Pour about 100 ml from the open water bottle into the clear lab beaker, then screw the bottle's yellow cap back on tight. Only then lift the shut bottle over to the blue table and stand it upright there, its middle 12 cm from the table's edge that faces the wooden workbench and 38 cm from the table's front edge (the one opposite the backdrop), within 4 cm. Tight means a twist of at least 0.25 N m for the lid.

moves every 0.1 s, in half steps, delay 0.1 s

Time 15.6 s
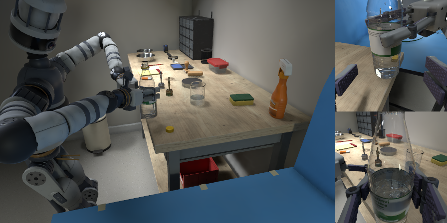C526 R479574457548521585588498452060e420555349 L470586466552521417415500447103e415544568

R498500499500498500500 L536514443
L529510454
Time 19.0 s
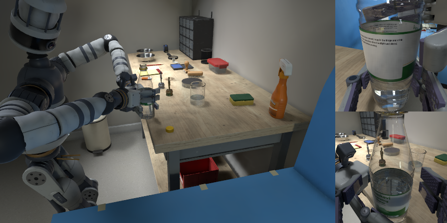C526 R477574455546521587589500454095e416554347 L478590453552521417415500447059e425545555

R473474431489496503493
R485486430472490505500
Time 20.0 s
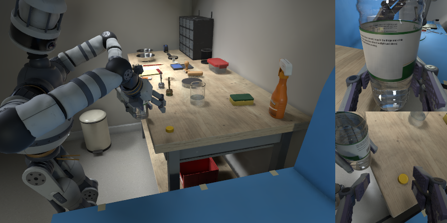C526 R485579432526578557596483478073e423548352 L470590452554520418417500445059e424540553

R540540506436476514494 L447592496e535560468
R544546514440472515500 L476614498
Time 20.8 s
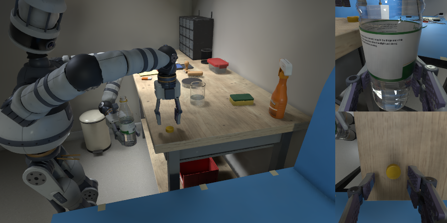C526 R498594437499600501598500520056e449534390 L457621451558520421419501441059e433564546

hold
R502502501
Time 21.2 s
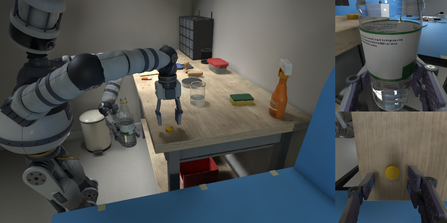C526 R498594437500600500598500521056e449534391 L457622451558521421419501441059e433564546

R503534497
R503542497
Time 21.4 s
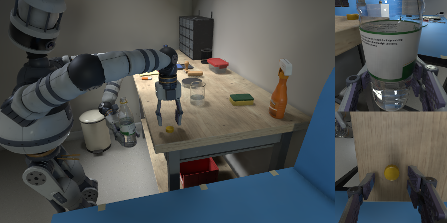C526 R499596437500600500598500521056e449534391 L457622451558521421419501441059e433564546

R502534499501500498494 L500498500e503492495
R501518498
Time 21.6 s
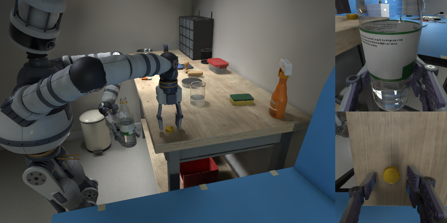C526 R499600437500600500598500521053e450536391 L457622451558521421419501441059e433564546

R501506498
hold
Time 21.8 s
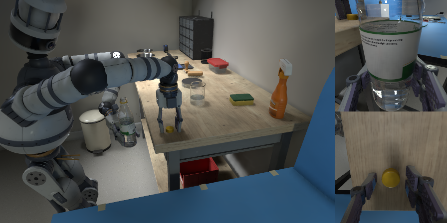C526 R499602437500600500598500522050e450537390 L457622451558521421419501441059e433563545

R500502500500500500460
R500502500500500500460
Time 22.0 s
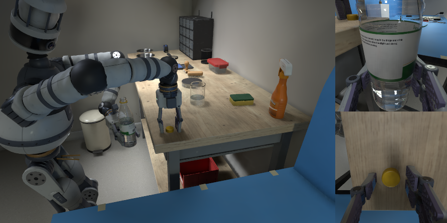C526 R499602437500600500598499521050e450537390 L457621451558521421419501441059e433563545

R502502501500500500460
hold
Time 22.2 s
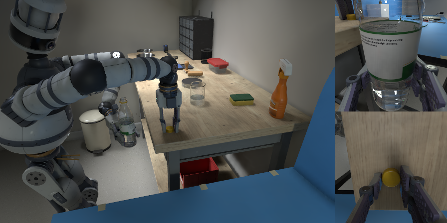C526 R499602437500600500598500521030e450537390 L457622451558521421419501441059e433563545

hold
hold
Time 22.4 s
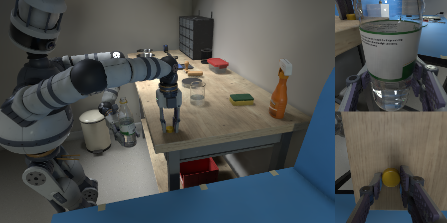C526 R499602437500600500598500521030e450537390 L457622451558521421419501441059e433563545

hold
hold
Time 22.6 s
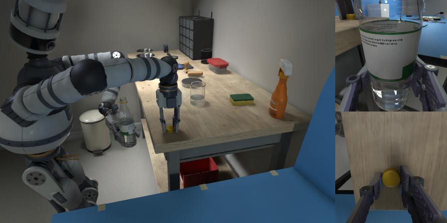C526 R499602437500600500598500521030e450537390 L457622451558521421419501441059e433563545

R496478501
R488452505500494500500
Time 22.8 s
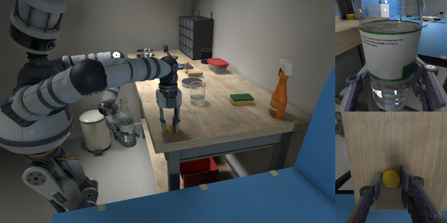C526 R499602437500600500598500521030e450537390 L457622451558521421419501441059e433563545

R470426513500474500500
R451416520500452500500
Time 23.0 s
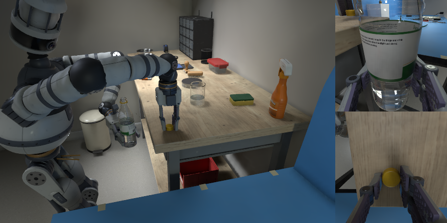C526 R498598437501600500597499522030e449535390 L457622451558521421419501441059e433563545

R440412524499436502500
R436414524499430502500
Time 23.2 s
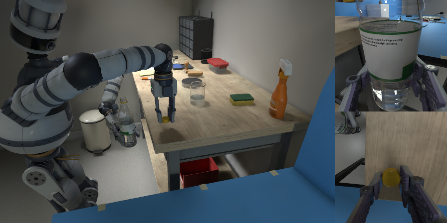C526 R494590439501600501593499537030e447532389 L457621451558521421419501441059e433563545

R431414527499426502500
R429418527499422502500
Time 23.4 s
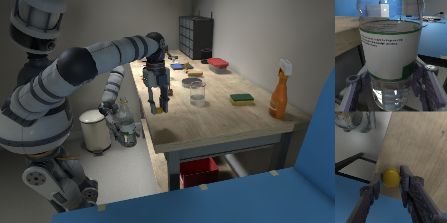C526 R488581441501600501582499557030e445528388 L457622451558521421419501441059e433563545

R420432531499414504500
R412450535499406502500
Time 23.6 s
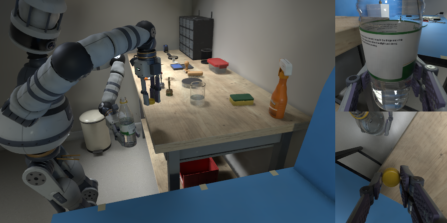C526 R481573444501600501565498576030e442525388 L457622451558521421419501441059e433563545

R405468537499402502500
R405480537499402502500
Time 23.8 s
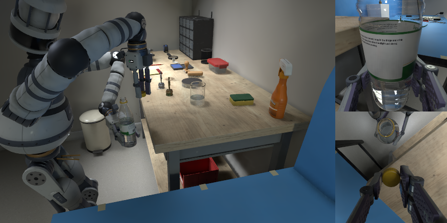C526 R475569446501600501546499589030e441523388 L457622451558521421419501441059e433563545

R422498531499420504500
R444514523499442504500
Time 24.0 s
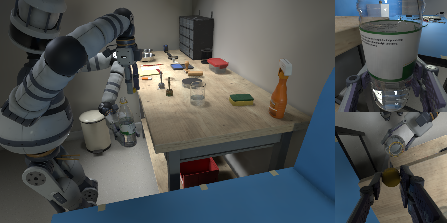C526 R465566449501600500514499599030e440522388 L457622451558521421419501441059e433563545

R470530511499468504500
R486536505501486502500
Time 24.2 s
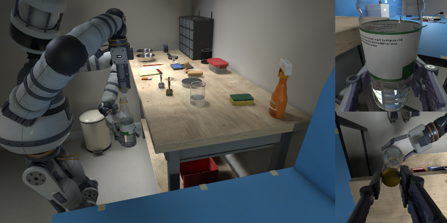C526 R457567452501600500485500599030e440523388 L457622451558521421419501441059e433563545

R496526501
R500512500
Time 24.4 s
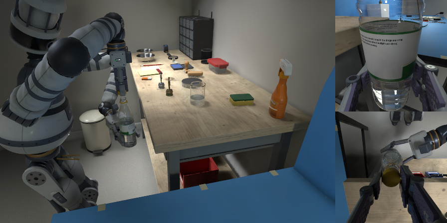C526 R456569453500600500479500598030e441524388 L457622451558521421419501441059e433563545

R500502500500500500500
hold
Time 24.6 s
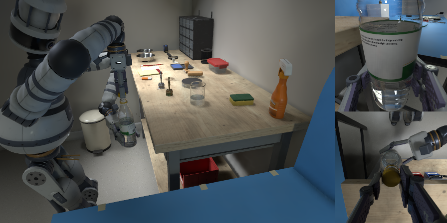C526 R455571453500600501479499598030e442525387 L457622451558521421419501441059e433563545

hold
R502506501
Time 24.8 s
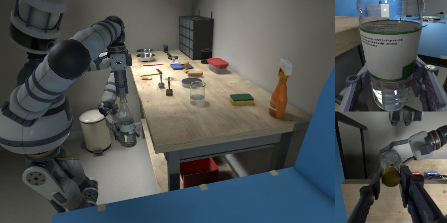C526 R455572453500600500479500598030e442525387 L457622451558521421419501441059e433563545

R504512501
R504516501
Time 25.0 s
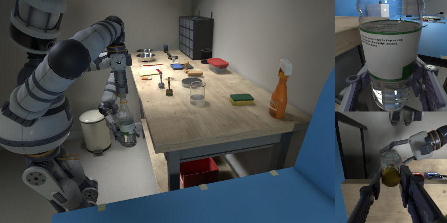C526 R455572453500600500479500598030e442525387 L457622451558521421419501441059e433563545

R502516501500502500500
R499514502500514500500
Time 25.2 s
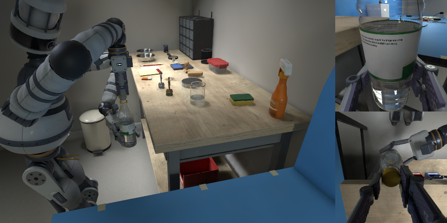C526 R456573453500600500479500598030e442525387 L457622451558521421419501441059e433563545

R498512501500526500500
R500512500500534500500
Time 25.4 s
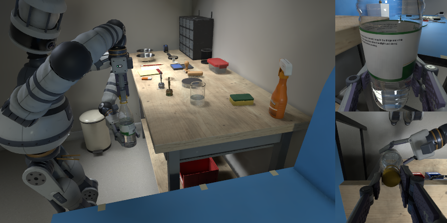C526 R456575453500600500482499598030e442526387 L457622451558521421419500441059e433564545

R500508500501534498500
R500504500500522500500
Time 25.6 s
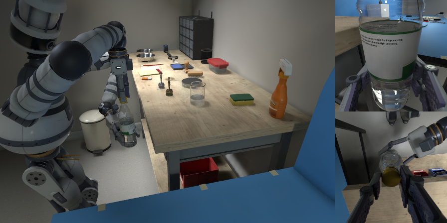C526 R456576453500600500493500600030e442525387 L457622451558521421419500441059e433563545

R500504500500510500500
hold
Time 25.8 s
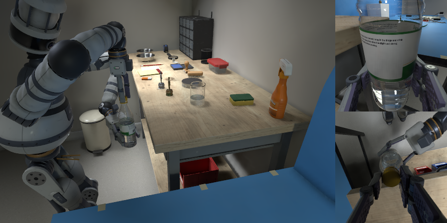C526 R456576453500600500502500600030e442524387 L457622451558521421419500441059e433563545

hold
R500502500
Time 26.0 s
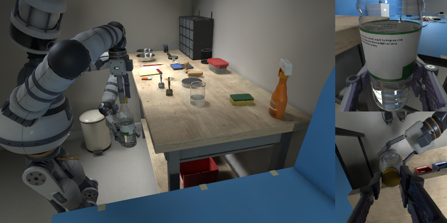C526 R456576453500600500503500600030e442525387 L457622451558521421419500441059e433563545

R500502500500514500500
R500502500500540500500
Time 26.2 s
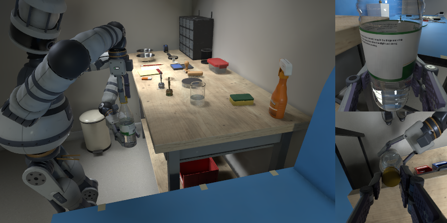C526 R456576453500600500503500600030e442525387 L457622451558521421419500441059e433563545

R500504500500570500500
R498504499500594500500
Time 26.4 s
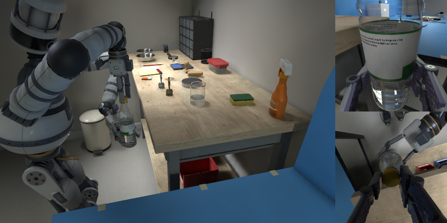C526 R456576453500600500514500599030e441524387 L457622451558521421419500441059e433563545

R498504501500608500500
R500502500500614500500
